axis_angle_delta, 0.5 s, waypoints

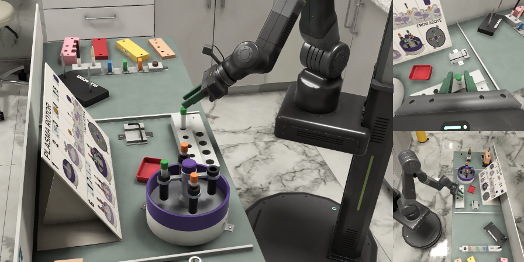R 393 365 136, 72 18 -67, 25 -97 0, 26. Base. Camera -34 1623 932, 25 -79 -56, -95 -32 4

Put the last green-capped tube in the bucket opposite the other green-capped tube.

position: 0.8 0.3 -2.4; rotation: 0.64 0.26 0.73 0.1
base: 0.0 0.0 0.0
